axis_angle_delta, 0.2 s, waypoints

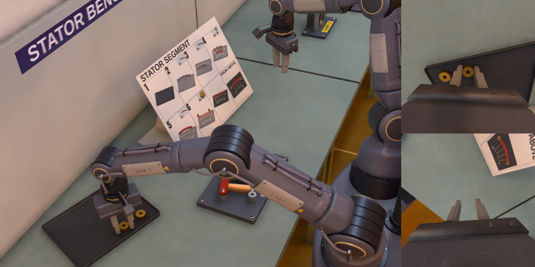R 442 -358 150, 0 0 -100, 83 -56 0, 34. L 623 329 17, 0 0 -100, 62 78 0, 27. Base. Camera -8 985 1039, 38 -67 -64, -89 -45 -6

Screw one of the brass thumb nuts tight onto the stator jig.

left position: 0.0 0.0 1.6; rotation: 0.43 0.90 0.08 0.1; gripper: 0.0
base: 0.0 0.0 0.0
